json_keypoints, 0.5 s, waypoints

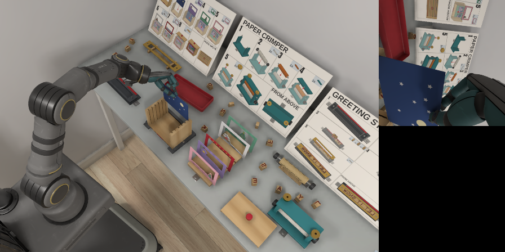R 561 -58 202, -8 -79 -60, 99 -15 7, 0, tips 13 33 105, 14 44 106, 5 37 60. Base. Camera 55 -513 1079, 42 32 -85, 61 -79 1
{"arm": {"points": [570.9, 37.6, 273.9, 551.6, -56.2, 201.0, 571.3, -59.2, 202.3], "thumb": [13.1, 33.0, 104.7], "index": [13.8, 44.1, 105.7], "middle": [5.3, 36.6, 59.9]}, "base": [0.0, 0.0, 0.000]}

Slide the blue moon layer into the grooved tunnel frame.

{"arm": {"points": [571.0, 34.8, 217.6, 551.4, -58.7, 144.3, 571.2, -61.7, 145.6], "thumb": [13.6, 36.8, 103.7], "index": [14.3, 40.0, 104.7], "middle": [5.2, 36.5, 60.2]}, "base": [0.1, 0.1, 0.000]}
